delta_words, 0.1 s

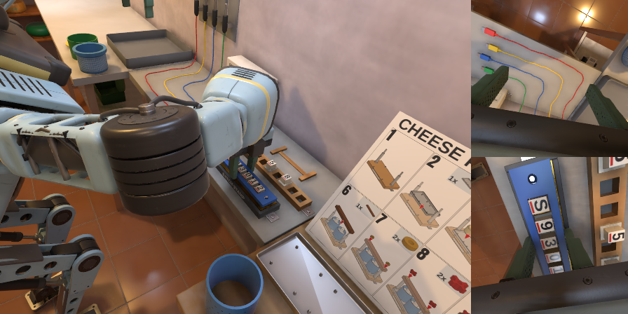R 62 467 506, -1 100 1, 84 0 55, 41. L -250 218 862, 0 100 0, -70 0 71, 110. Base. Camera 506, 6 64 76, 100 -10 0

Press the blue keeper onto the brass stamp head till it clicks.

R down 3 tipaway 0 close 9 L right 0 B500500500
